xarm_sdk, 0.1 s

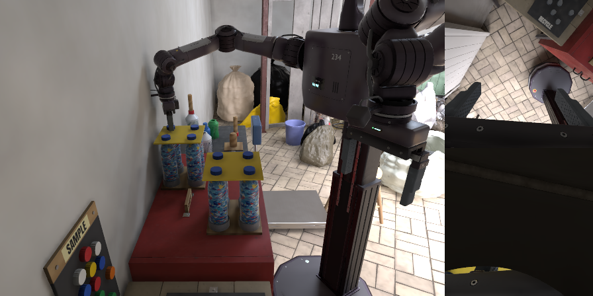R 538 -484 1139, -1 0 -100, -24 -97 1, 47. L 455 427 1309, 0 0 -100, 0 -100 0, 110. Base. Camera 903 698 1602, -42 -80 -43, -88 48 -4
right.set_servo_cartesian([538.0, -483.7, 1138.7, 179.7, 0.3, -13.9])
right.set_gripper_position(362)
left.set_servo_cartesian([455.4, 426.8, 1309.1, 179.9, 0.1, 0.0])
left.set_gripper_position(850)
base.move(0.0, 0.0, 0.0)

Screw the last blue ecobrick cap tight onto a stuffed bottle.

right.set_servo_cartesian([538.2, -483.1, 1138.4, 179.7, 0.3, 5.1])
left.set_servo_cartesian([455.4, 426.8, 1308.9, 179.9, 0.1, 0.0])
